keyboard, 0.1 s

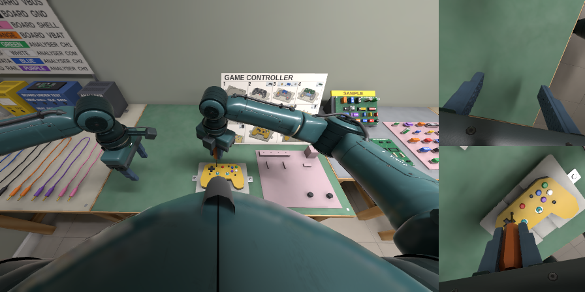R -11 417 297, 1 100 1, 85 0 -53, 19. L -258 407 243, 0 100 0, -1 0 -100, 74. Base. Head 0 52. Camera 535, 0 78 62, 100 0 0

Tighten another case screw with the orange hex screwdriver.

R> e13 x19
